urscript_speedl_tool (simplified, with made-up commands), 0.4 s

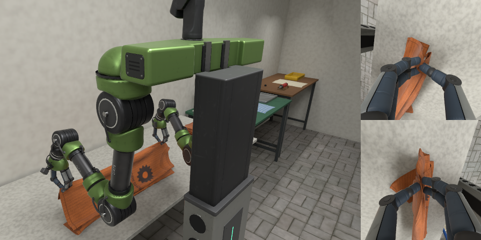R -89 685 1396, 12 99 -10, 84 -15 -53, 1, tips 0 -9 142, 12 9 144, -12 10 145. L -470 683 926, 12 99 -10, -93 15 34, 0, tips 0 5 141, 12 -8 144, -12 -7 144. Base. Camera 1670, 1 36 93, 100 -3 0

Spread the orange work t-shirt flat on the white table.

right: speedl(in_tool([0.003, -0.013, 0.012, -0.02, 0.00, 0.02]), a=5)
right: rq_move(255)
right: set_thumb([0.000, 0.000, 0.000])
right: set_index([0.000, 0.000, 0.000])
right: set_middle([0.000, 0.000, 0.000])
left: speedl(in_tool([-0.005, 0.013, 0.013, 0.00, 0.00, 0.00]), a=5)
left: rq_move(255)
left: set_thumb([0.000, 0.000, 0.000])
left: set_index([0.000, 0.000, 0.000])
left: set_middle([0.000, 0.000, 0.000])
set_base([0.000, 0.000, 0.000])
